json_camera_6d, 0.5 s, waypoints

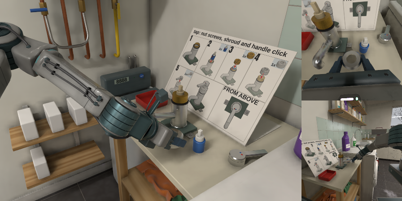R 65 106 666, 59 32 74, 64 37 -67, 56. Base. Camera 1235, -1 -88 -47
{"arm": {"position": [0.065, 0.106, 0.666], "rotation": [0.487, -0.873, -0.014, 0.641, 0.368, -0.674], "gripper": 0.056}, "base": [0.000, 0.000, 0.000]}

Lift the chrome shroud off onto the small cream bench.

{"arm": {"position": [0.065, 0.132, 0.679], "rotation": [0.489, -0.872, -0.015, 0.639, 0.370, -0.674], "gripper": 0.046}, "base": [0.000, 0.000, 0.000]}
